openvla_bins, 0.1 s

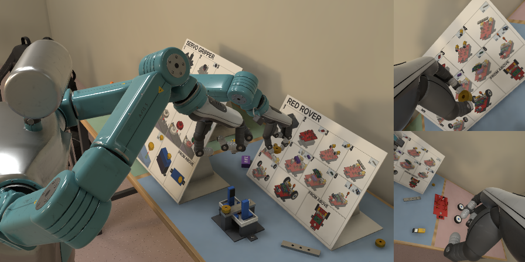R 49 49 967, 2 88 48, 99 -8 11, 19, tips 17 23 106, 17 71 107, 6 43 74. L 223 46 1378, 2 87 49, -92 21 -34, 10, tips 17 -28 124, 15 -62 125, 7 -45 63. Base. Camera 928, -2 -88 -48

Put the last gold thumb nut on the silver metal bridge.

128 128 128 128 128 128 51 128 128 128 128 128 128 128 128 128 128 128 128 128 128 128 0 128 128 128 128 128 128 128 128 128 128 129 129
